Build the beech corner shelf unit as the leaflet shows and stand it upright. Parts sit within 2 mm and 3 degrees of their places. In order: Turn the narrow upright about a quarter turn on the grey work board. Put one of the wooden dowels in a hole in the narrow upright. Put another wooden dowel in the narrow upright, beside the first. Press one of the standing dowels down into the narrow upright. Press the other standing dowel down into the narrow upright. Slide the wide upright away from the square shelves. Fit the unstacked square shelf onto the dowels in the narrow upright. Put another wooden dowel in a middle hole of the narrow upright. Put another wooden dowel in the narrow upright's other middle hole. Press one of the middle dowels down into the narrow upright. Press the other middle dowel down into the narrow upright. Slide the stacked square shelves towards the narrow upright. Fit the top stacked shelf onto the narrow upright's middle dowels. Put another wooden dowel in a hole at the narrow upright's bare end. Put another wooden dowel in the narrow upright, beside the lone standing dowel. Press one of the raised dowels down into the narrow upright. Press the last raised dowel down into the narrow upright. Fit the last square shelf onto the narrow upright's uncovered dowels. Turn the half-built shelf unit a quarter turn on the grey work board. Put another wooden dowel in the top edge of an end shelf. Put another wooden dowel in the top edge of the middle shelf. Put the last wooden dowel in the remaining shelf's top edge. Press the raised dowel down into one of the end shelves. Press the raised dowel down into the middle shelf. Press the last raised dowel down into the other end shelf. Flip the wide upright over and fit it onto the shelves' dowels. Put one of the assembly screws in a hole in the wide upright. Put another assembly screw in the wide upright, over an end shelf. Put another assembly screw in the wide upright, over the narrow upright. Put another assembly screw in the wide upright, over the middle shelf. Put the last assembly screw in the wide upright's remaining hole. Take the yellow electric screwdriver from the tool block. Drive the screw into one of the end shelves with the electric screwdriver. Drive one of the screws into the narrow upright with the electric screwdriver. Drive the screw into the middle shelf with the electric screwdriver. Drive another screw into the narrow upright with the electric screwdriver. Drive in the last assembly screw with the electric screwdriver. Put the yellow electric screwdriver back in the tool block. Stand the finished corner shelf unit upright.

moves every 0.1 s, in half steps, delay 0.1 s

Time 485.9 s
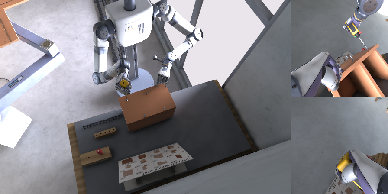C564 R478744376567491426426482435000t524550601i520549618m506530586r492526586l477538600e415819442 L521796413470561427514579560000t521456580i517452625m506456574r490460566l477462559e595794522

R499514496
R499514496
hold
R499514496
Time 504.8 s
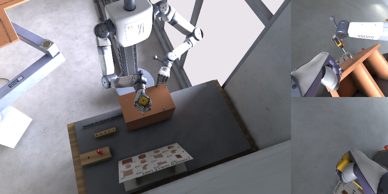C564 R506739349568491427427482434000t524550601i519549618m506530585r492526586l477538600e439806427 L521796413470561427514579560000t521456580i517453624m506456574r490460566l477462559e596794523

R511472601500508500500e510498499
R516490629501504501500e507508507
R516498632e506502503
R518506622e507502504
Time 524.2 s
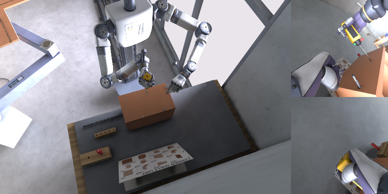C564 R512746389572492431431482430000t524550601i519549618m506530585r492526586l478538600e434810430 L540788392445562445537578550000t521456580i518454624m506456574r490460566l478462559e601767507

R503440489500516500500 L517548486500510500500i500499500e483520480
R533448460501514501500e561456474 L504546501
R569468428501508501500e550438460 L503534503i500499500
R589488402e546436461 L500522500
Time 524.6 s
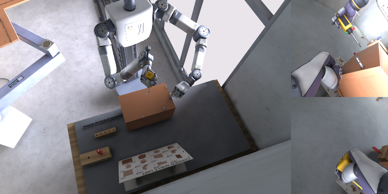C564 R518736380566492425425482436000t524550601i519549618m506530585r492526586l478538600e445801424 L543796391442562447539578548000t521456580i518454624m506456574r490460566l477462559e599771504

R592498394500502500500e551444475
R589508400e554456490 Li499500500
R578514416e551462495
R550512446e531476498 Li499499500
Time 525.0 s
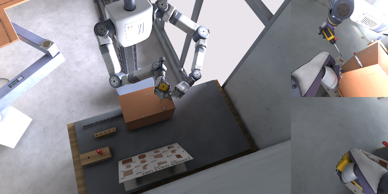C564 R537736361565491425424482437000t524550600i519549618m506530585r492526586l478538600e456790421 L543796391442562447539578548000t521456580i517452625m506456574r490460566l477462559e599772504

Li500499500
hold
Li499499500
hold
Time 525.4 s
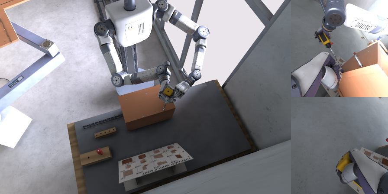C564 R539737359565491425425482437000t524550600i519549618m506530585r492526586l478538600e457789421 L543796391442562447539578548000t521456580i517452625m506456574r490460566l477462559e599772504

hold
R503502494
hold
R501502496
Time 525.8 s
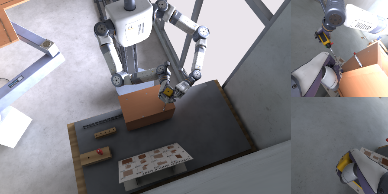C564 R539737358565491425425482437000t524550600i519549618m506530585r492526586l478538600e458789421 L543796391442562447539578548000t521456580i517452625m506456574r490460566l477462559e599772504

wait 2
R499506501 Li499498500
R496508504500500500500
R497510503
R499508499
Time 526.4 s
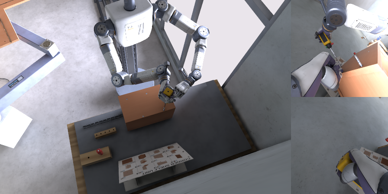C564 R539738359565490425425482437000t524550600i519549618m506530585r492526586l478538600e457791421 L543796391442562447539578548000t521456580i517452625m506456574r490460566l477462559e599772504

R500508497
R500508497
R501508496
R500510494
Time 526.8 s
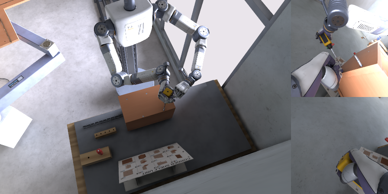C564 R539740360565490425425482437000t524550600i519549618m506530585r492526586l478538600e457791422 L543796391442562447539578548000t521456580i517452625m506456574r490460566l477462559e599772504

R500510494
R500512494
R501510496 Li499498500
Li499497500
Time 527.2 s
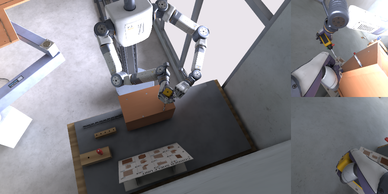C564 R538740359565490425425482437000t524550600i519549618m506530585r492526586l478538600e456792422 L543796391442562447539578548000t521456580i517451625m506456574r490460566l477462559e599772504

R501510496
Li499497501
Li499496501
Li499497500
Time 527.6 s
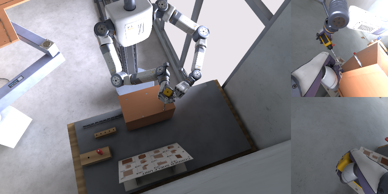C564 R539741359566490425425482437000t524550600i519549618m506530585r492526586l478538600e456792422 L543796391442562447539578548000t521456580i517450625m506456574r490460566l477462559e599772504

Li500500499
hold
Li500500499
Li500500499
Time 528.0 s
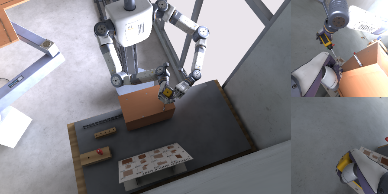C564 R539741359566490425425482436000t524550600i519549618m506530585r492526586l478538600e456792422 L543796391442562447539578548000t521456580i517449625m506456574r490460566l477462559e599772504

hold
R500508497
R500512497
R500516497
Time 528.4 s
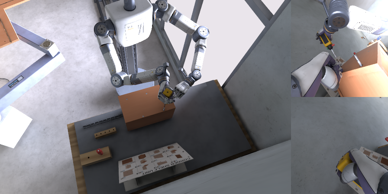C564 R538741359566490425425482436000t524550600i519549618m506530585r492526586l478538600e456792422 L543796391442562447539578548000t521456580i517450625m506456574r490460566l477462559e599772504

R501520496
R503524494
R502528493
R502530493
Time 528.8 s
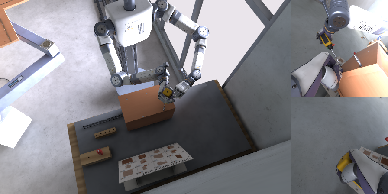C564 R538741360566490425425481436000t524550600i519549618m506530585r492526586l478538600e456792422 L543796391442562447539578548000t521456580i517450625m506456574r490460566l477462559e599772504

hold
R503530492
hold
R502530493
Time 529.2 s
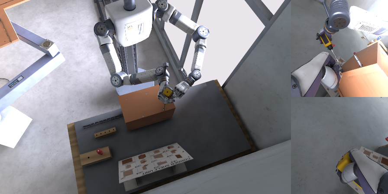C564 R539741360566490426425481436000t524550600i519549618m506530585r492526586l478538600e456792422 L543796391442562447539578548000t521456580i517450625m506456574r490460566l477462559e599772504

hold
hold
R500528494
R500528494
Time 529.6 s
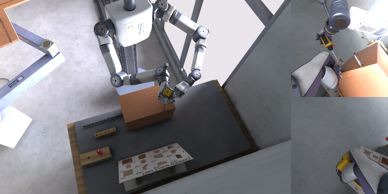C564 R539742360566490426426481436000t524550600i519549618m506530585r492526586l478538600e455793422 L543796391442562447539578548000t521456580i517450625m506456574r490460566l477462559e599772504

hold
hold
R502526493
R500526494 Li500499500
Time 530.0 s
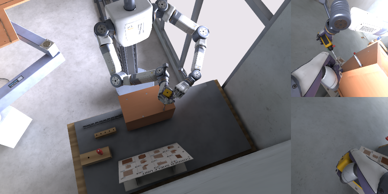C564 R539742360567490426426481436000t524550600i519549618m506530585r492526586l478538600e455793422 L543796391442562447539578548000t521456580i517450625m506456574r490460566l477462559e599772504

R500526494
hold
hold
R500524494
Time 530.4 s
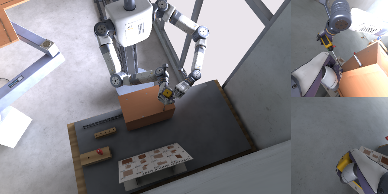C564 R539743360567490426426481436000t524550600i519549618m506530585r492526586l478538600e455793422 L543796391442562447539578548000t521456580i517449625m506456574r490460566l477462559e599772504

R500524494
hold
R500524494
hold
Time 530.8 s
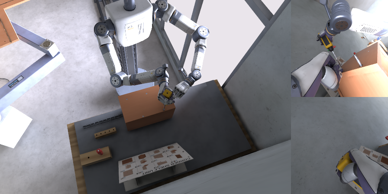C564 R539744359567490426426481435000t524550600i519549618m506530585r492526586l478538600e455794423 L543796391442562447539578548000t521456580i517449625m506456574r490460566l478462559e599772504

R500522494
R500522494
R500522494
hold
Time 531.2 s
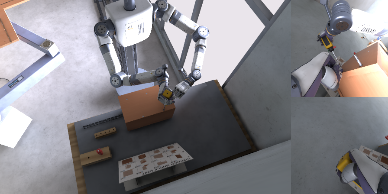C564 R539744359567490427426481435000t524550600i519549618m506530585r492526586l478538600e454794423 L543796391442562447539578548000t521456580i517450625m506456574r490460566l477462559e599772504

hold
R500520494
R500520494
hold
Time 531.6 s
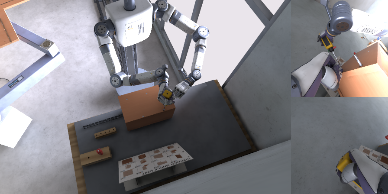C564 R539745359567490427426481435000t524550600i519549618m506530585r492526586l478538600e454794423 L543796391442562447539578548000t521456580i517450625m506456574r490460566l477462559e599772504

R500520494
hold
hold
R499518496 Li499499500
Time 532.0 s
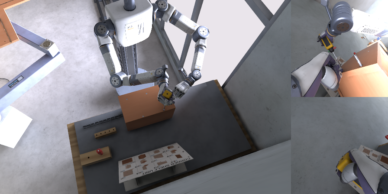C564 R539745359567490427427482435000t524550600i519549618m506530585r492526586l478538600e454795423 L543796391442562447539578548000t521456580i517449625m506456574r490460566l478462559e599772504

R499518496
R500518494
R500518494
hold
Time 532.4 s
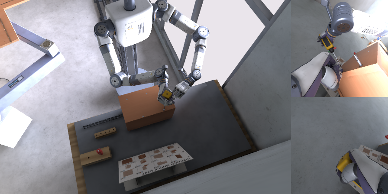C564 R539746359568490427427482435000t524550600i519549618m506530585r492526586l478538600e454795423 L543796391442562447539578548000t521456580i517449625m506456574r490460566l477462559e599772504

hold
R499518496e504500501
hold
hold
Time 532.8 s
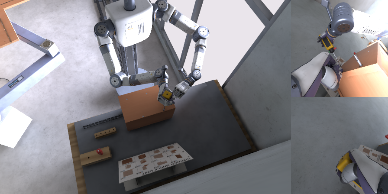C564 R539746359568490427427481434000t524550600i519549618m506530585r492526586l478538600e453795423 L543796391442562447539578548000t521456580i517449625m506456574r490460566l477462559e599772504

R499516493
R499516493
R499516493
hold
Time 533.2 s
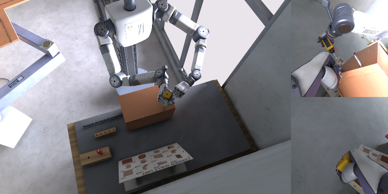C564 R539747359568490427427481434000t524550600i519549618m506530585r492526586l478538600e453795423 L543796391442562447539578548000t521456580i517449625m506456574r490460566l477462559e599772504

R499516496
R499516496
hold
R499516493
